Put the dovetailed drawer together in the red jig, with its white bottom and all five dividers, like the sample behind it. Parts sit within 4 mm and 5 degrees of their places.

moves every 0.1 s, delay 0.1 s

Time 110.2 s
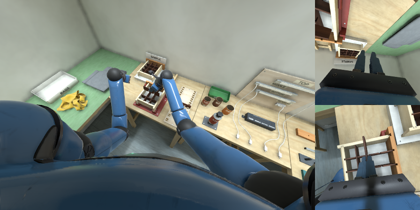C558 R485660384455586525548500588004e535628295 L441641395497576564403481518018e446644293

R501501500
hold
R501502500
R500503499
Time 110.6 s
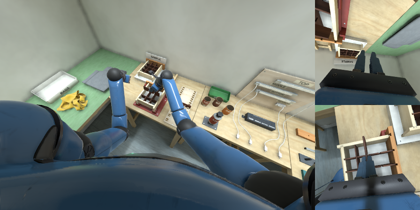C558 R486660384455586525548500588004e536628295 L441641395497576564403481518018e446644293

R500504499
R500504500
R500503500
R501502499
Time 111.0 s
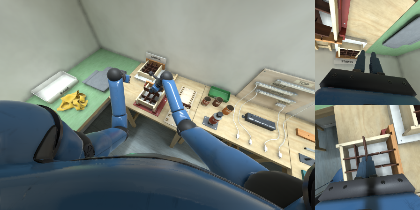C558 R486662384455586525548500588004e536628295 L441641395497576564403481518018e446644293

R501502499500500499500
R500502500499500498500
R499503500498500497500
R499504500498500497500
